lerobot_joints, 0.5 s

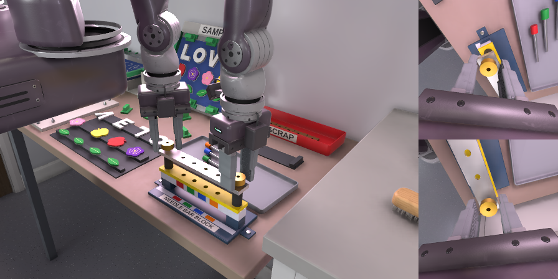R joints 31 11 72 97 57 0 11, 253 -307 894, -1 0 -100, 99 -16 -1, 36. L joints -59 41 35 91 0 13 -68, 252 -125 895, 0 -1 -100, 81 -59 1, 36. Torso joints 826. Base. Camera -152 -597 1239, 66 58 -48, 66 -75 1
{"right_j1.pos": 31.2, "right_j2.pos": 11.2, "right_j3.pos": 72.0, "right_j4.pos": 97.2, "right_j5.pos": 57.2, "right_j6.pos": -0.2, "right_j7.pos": 10.7, "right_grip.pos": 38, "left_j1.pos": -58.6, "left_j2.pos": 41.2, "left_j3.pos": 34.6, "left_j4.pos": 90.7, "left_j5.pos": -0.1, "left_j6.pos": 12.9, "left_j7.pos": -67.6, "left_grip.pos": 38, "t1.pos": 826.1, "forward.pos": 0.0, "left.pos": 0.0, "turn_left.pos": 0.0}

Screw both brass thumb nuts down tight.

{"right_j1.pos": 31.1, "right_j2.pos": 12.0, "right_j3.pos": 71.1, "right_j4.pos": 97.8, "right_j5.pos": 21.7, "right_j6.pos": -0.8, "right_j7.pos": -22.4, "right_grip.pos": 38, "left_j1.pos": -58.4, "left_j2.pos": 41.2, "left_j3.pos": 34.5, "left_j4.pos": 90.7, "left_j5.pos": 1.0, "left_j6.pos": 13.1, "left_j7.pos": 0.0, "left_grip.pos": 38, "t1.pos": 826.1, "forward.pos": -0.1, "left.pos": 0.1, "turn_left.pos": 0.0}
